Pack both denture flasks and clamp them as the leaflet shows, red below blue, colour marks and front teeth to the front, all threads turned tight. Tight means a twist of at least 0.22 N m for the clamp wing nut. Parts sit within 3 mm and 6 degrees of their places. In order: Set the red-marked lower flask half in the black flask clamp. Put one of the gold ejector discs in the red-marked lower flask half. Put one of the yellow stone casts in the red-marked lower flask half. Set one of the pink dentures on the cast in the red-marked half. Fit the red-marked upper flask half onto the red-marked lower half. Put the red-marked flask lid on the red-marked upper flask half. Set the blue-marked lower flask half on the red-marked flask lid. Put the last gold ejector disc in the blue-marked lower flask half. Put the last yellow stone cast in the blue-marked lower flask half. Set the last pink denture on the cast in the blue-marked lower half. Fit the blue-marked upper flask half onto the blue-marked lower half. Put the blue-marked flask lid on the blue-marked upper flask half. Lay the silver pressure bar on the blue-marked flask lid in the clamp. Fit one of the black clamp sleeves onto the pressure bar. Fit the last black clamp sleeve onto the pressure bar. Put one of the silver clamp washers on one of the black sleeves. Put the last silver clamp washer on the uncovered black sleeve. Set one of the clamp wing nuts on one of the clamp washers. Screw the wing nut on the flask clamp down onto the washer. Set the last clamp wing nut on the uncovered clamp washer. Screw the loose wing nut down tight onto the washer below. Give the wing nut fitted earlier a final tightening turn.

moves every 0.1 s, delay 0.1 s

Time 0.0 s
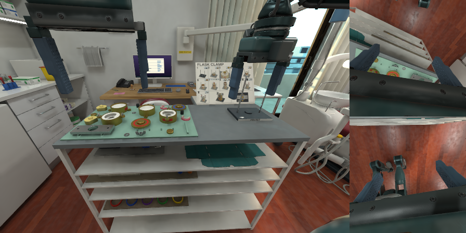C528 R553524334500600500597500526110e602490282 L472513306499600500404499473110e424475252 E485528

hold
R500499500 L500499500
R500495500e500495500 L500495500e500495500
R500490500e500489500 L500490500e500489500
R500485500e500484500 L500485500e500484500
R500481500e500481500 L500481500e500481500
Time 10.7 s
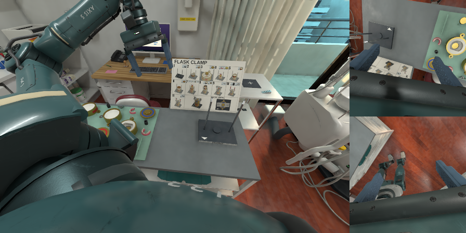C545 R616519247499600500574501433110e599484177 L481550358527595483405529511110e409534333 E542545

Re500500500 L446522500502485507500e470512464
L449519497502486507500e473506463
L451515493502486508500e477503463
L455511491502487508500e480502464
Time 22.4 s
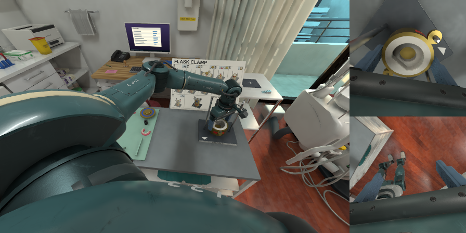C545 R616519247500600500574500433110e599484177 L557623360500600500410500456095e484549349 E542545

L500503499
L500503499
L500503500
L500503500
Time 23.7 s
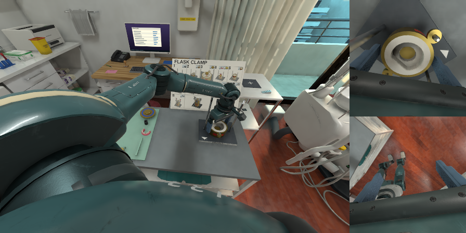C545 R616519247500600500574500433110e599484177 L557626361500600500410500456107e485551349 E542545

L500482499
L501466500
L500451500
L500442500
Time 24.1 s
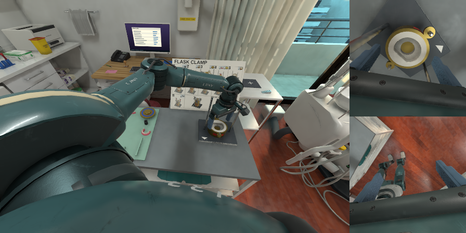C545 R616519247500600500574500433110e599484177 L557616360500600500410500455107e484547350 E542545

L500438500
L500438500
L499438499
L488446496500500500460
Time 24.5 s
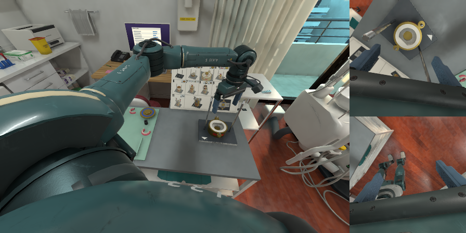C545 R616519247500600500574500433110e599484177 L557589360500600500410500455107e482535351 E542545

L470460492500500500460
L453477489500499500460e454488506
L443491487500499501460
L440502486499499501460
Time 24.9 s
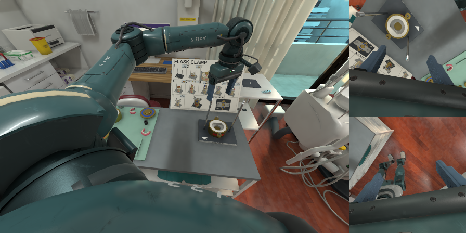C545 R616519247499600500574501433110e599484177 L542574357501600501411501455081e470527353 E542545

L440508485499499500465
L440513485
L440517485
L442521485499499501500
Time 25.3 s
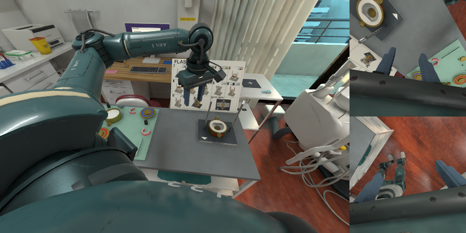C545 R616519247499600500574501433110e599484177 L516577350501600501411501454045e443530351 E542545

L442525485
L443526486500499501500
L443527486
L445526486
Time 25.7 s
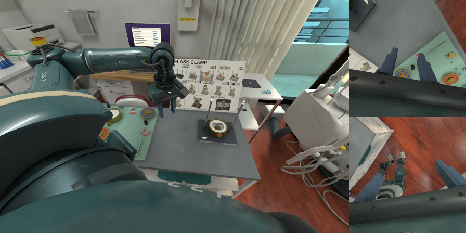C545 R616519247499600500574501433110e599484177 L491588344501600501412501453041e418536340 E542545

L444526486
Re500500500 L444526486500499501500e456506444
L444526487e463505439
L445526487e469499436
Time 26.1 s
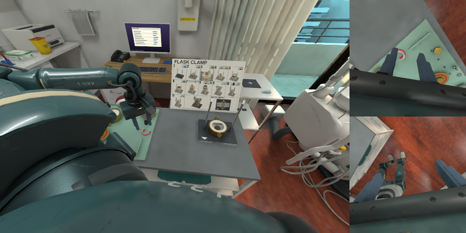C545 R616519247499600500574501433110e599484177 L466599337500600501412501452041e397539318 E542545

L444526486500499501500e476494436
L448530487e484494443
L456537489e491494458
L469539492e497496480
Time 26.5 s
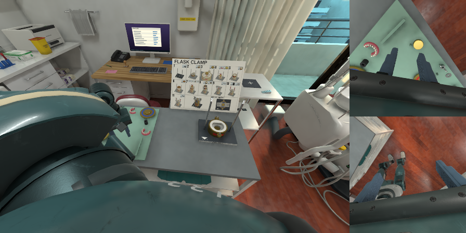C545 R616519247499600500574501433110e599484177 L444612332500600501413501451041e386537290 E542545

L483536496e500500499
L493525499e501502506
L498511500500499500500
hold
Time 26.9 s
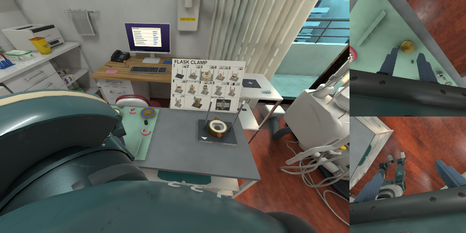C545 R616519247500600500574500433110e599484177 L437625330500600500413500451041e385537286 E542545

hold
hold
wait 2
L501500501
hold
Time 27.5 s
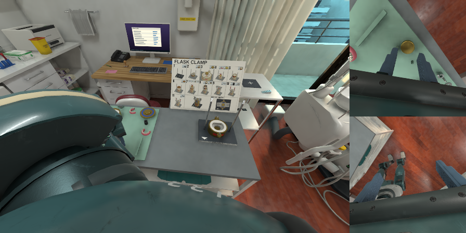C545 R616519247500600500574500433110e599484177 L437625330500600500413500451041e385537286 E542545

hold
hold
L501508498
L502515497
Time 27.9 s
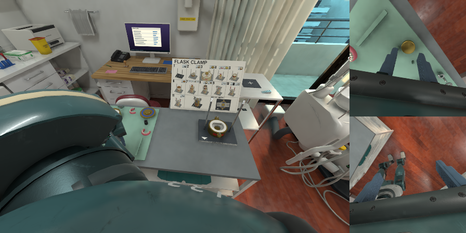C545 R616519247500600500574500433110e599484177 L437625330500600500413500451041e385537287 E542545

L501516498
L501513498
L500507499
L500507499499500500487e501504502
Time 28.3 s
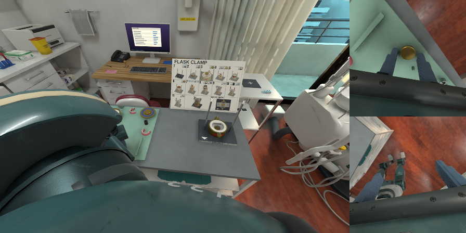C545 R616519247500600500574501433110e599484177 L438631330500600501413501450040e386538290 E542545

Le501505503
hold
hold
hold
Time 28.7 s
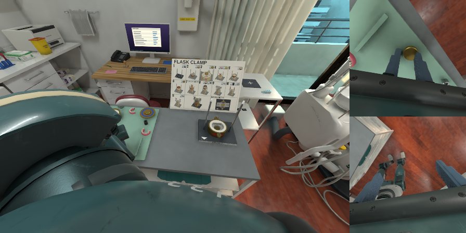C545 R616520247499600500574501433110e599484177 L439631330501600502413502451028e385539290 E542545

hold
hold
L499501500500500500500
hold
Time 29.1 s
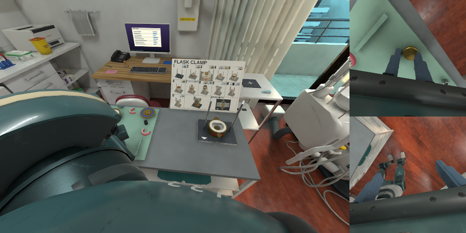C545 R616519247499600500574501433110e599484177 L439631330502600503413503451028e385539289 E542545

hold
hold
L500500500500500500500
hold
hold
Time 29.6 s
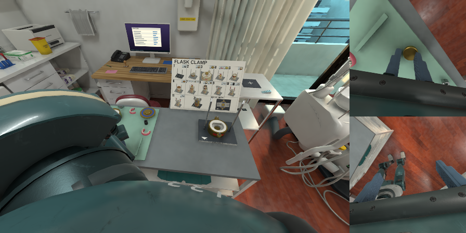C545 R616519247500600500574500433110e599484177 L439631330502600503413504451027e386538289 E542545

hold
L500500500500500500518
hold
hold
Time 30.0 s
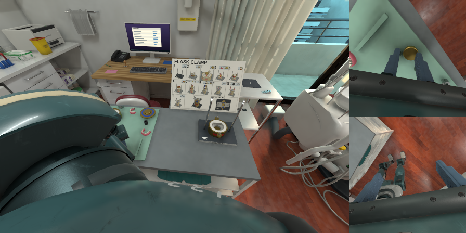C545 R616519247500600500574500433110e599484177 L439631330502600503413504451036e386538289 E542545

hold
L500498500499500501500
L497492498495498503500
L496485496494494504500
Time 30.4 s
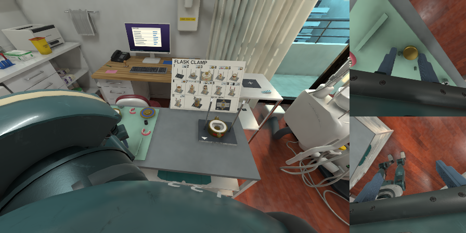C545 R616519247500600500574500433110e599484177 L439630330501600502413502450045e386538289 E542545

L496478497497479502500e498501488
L497475498500464501500e497505480
L498485498501460501500e498507484
L498501498501465501500e500508493
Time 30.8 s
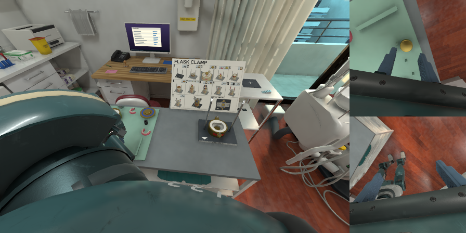C545 R616519247500600500574500433110e599484177 L437620329499600498438497422045e385538285 E542545

L498515499500479501500
L499521500
L500515500
hold
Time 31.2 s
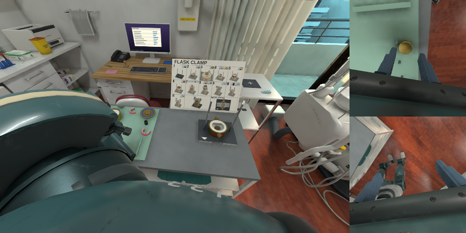C545 R616519247500600500574500433110e599484177 L437627328498600497460496408045e385541285 E542545

hold
L500500500500497500500
L501501501501480500500e499508494
L502502501502461500500
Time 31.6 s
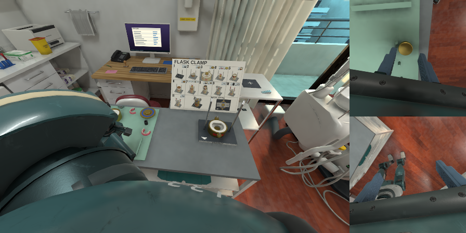C545 R616519247500600500574500433110e599484177 L437627328498600497465497406045e385541286 E542545

L503502501502453499500e500516489
L503504502502455499500
L502510502502467500500e500503503
L501513501501480500482e501498509
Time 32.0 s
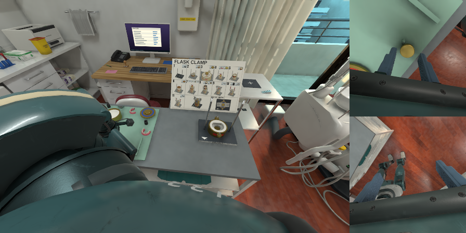C545 R616519247500600500574500433110e599484177 L438629329500600500529500404045e385547282 E542545

L500509500
L500503500500498500500
hold
hold
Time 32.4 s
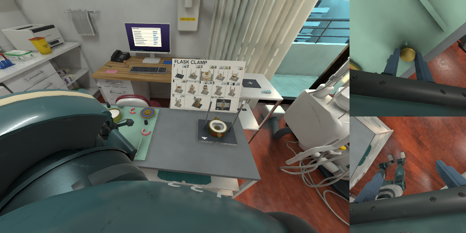C545 R616519247500600500574500433110e599484177 L438632329500600500540500409031e386546285 E542545

hold
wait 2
L500486500
L500470500
L503455500500499500500e497494484
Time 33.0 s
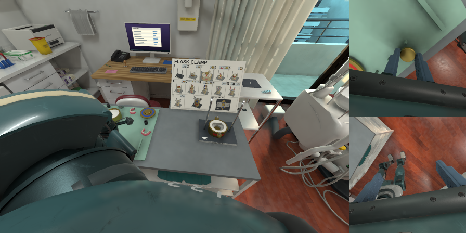C545 R616519247500600500574500433110e599484177 L438628329500600500540500408031e385546284 E542545

L509446502500497499500e499498490
L524448507500493500500e501503516
L540456511500489500500
L552465514500487500500
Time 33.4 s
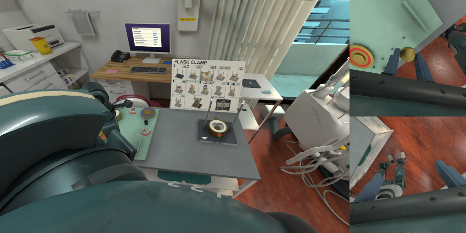C545 R616519247500600500574500433110e599484177 L445606331500600501547500412031e385545283 E542545

L558472515499485500500
L560475515499484499500
L559476515500484499500
L559475514500484499500
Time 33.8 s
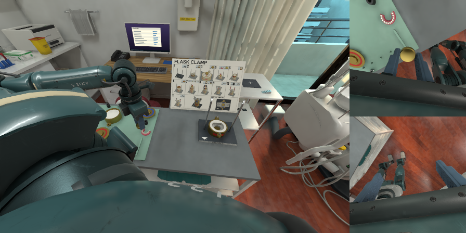C545 R616519247500600500574500433110e599484177 L470594338500600500566500425031e395542314 E542545

L559475514500484499500
L559476515500484500500
L559476515500484500500e558478539
L559477514500485499500e557478530
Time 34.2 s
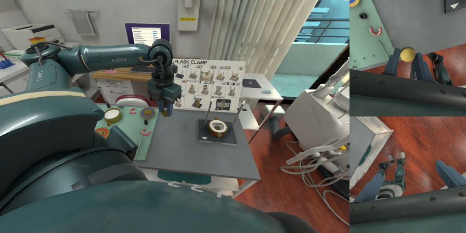C545 R616519247500600500574500433110e599484177 L495583344500600500582500443031e417535339 E542545

L559478515501485499500e557479523
L560483515500485499500e558482517
L561486515500485499500
L561490516500487500500
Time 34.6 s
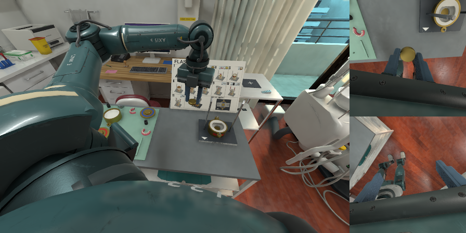C545 R616519247500600500574500433110e599484177 L521574351500600499593500463031e443525350 E542545

L562495516501488500500
L561501516501488499500
L558507515501489499500
L541526512500493499500
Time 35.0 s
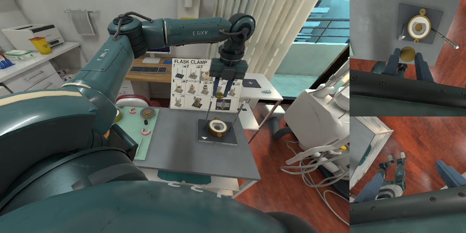C545 R616519247500600500574500433110e599484177 L548572358500600500598500481031e470522352 E542545

L521546507501496500500
L507557504
L501559503
L499559502e500523501
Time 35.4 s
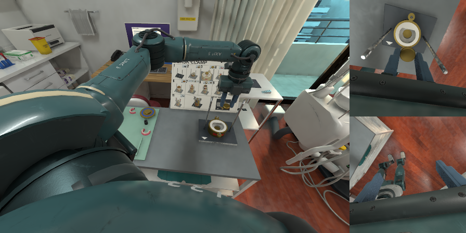C545 R616519247500600500574500433110e599484177 L557592360500600500599500487031e483529350 E542545

L499557501
L499549500
L499538500
L499521500
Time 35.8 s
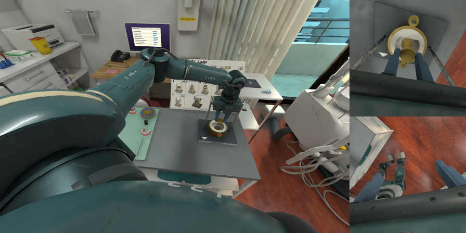C545 R616519247500600500574500433110e599484177 L557615360500600500599500487031e485540350 E542545

hold
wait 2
L500500500
L500502501
L500504501
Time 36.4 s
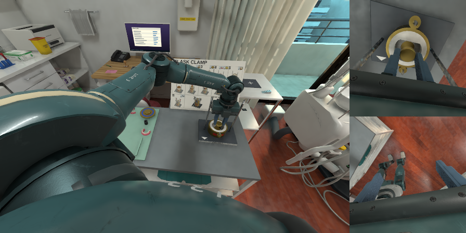C545 R616519247500600500574500433110e599484177 L557618360500600501599500487031e485543350 E542545

L500505501
L500505500
L500505500
L500505500
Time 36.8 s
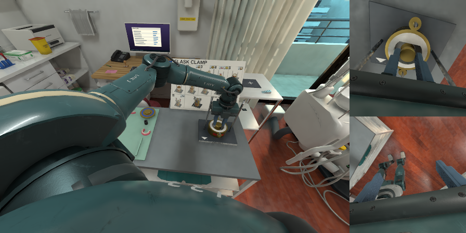C545 R616519247500600500574500433110e599484177 L557620361500600500599500487031e486544350 E542545

L500505500
L500506500
L500506500
L500505500
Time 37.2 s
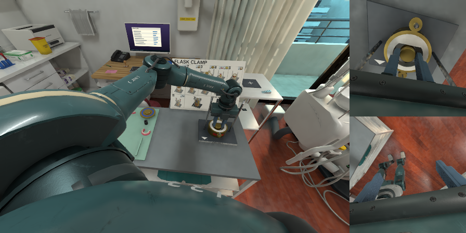C545 R616519247500600500574500433110e599484177 L557623361500600500599500486031e486545350 E542545

L500505500
L500505500
hold
hold
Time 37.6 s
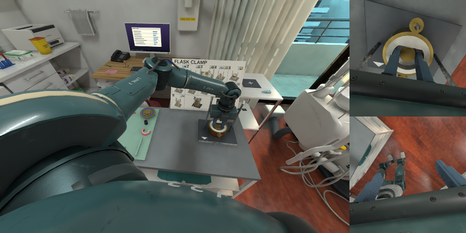C545 R616519247500600500574500433110e599484177 L557625361500600500599500486031e486546349 E542545

hold
L500500500500500500510
L500500500500500500503
L500493500
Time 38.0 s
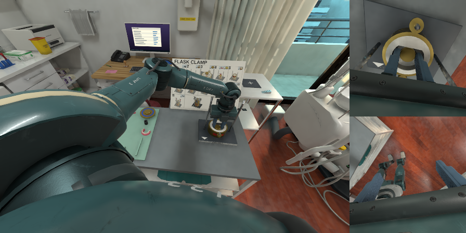C545 R616519247500600500574500433110e599484177 L557625361500600500599500486035e486547349 E542545

L500481500
L500464500
L500449500499500500500
L500440500
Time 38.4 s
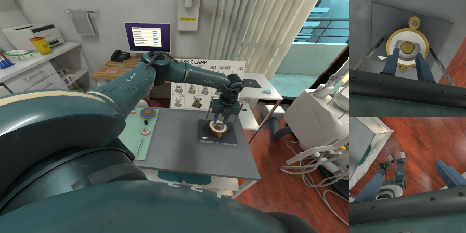C545 R616519247500600500574500433110e599484177 L557614361500600500599500487034e485542350 E542545

L500436499
L499436500
L499437500
L488444499500502500538
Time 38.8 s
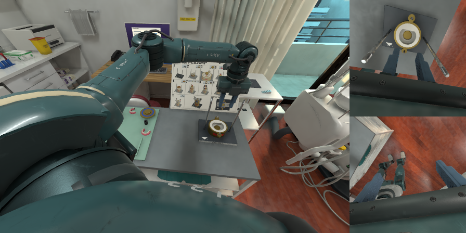C545 R616519247500600500574500433110e599484177 L557586361500600500599500487034e482530351 E542545

L468459498500505500500e468478503
L450476498500507500500
L439489497500508501500
L437498497500508501500
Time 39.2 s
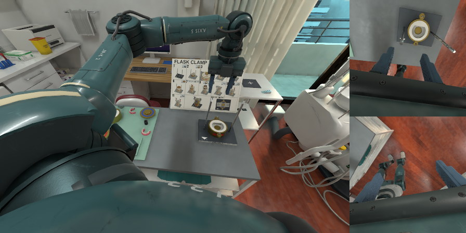C545 R616519247500600500574501433110e599484177 L541570360501600501598499479060e469521352 E542545

L436502497499509501500
L437505497499509500500
L439507497500509500500
L439510497500510501500
